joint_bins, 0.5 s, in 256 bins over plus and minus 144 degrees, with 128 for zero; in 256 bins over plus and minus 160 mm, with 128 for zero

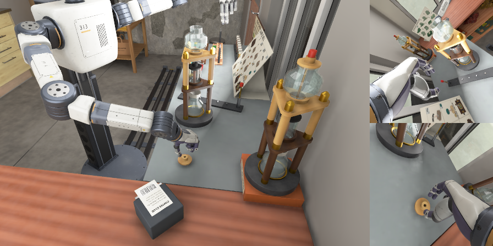R joints 70 24 -87 57 106 -49 -51, 660 -89 61, 0 0 -100, 34 94 0, 39, tips 15 20 124, 23 74 125, 6 74 125, -10 40 66, -22 39 60. L joints 110 69 -84 74 118 -89 -56, 544 436 440, 13 5 -99, -42 91 -1, 45, tips 15 -17 124, 24 -76 125, 6 -77 125, -10 -40 66, -22 -39 60. Torso joints 721. Base. Camera 1019 -638 710, -43 66 -61, 84 55 0

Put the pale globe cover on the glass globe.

128 128 128 128 128 128 128 104 128 128 128 128 128 128 128 128 128 128 128 128 128 128 128 127 121 127 108 130 117 116 120 128 128 128 128 128 128 128 128 128 128 128 128 128 128 128 128 128 128 128
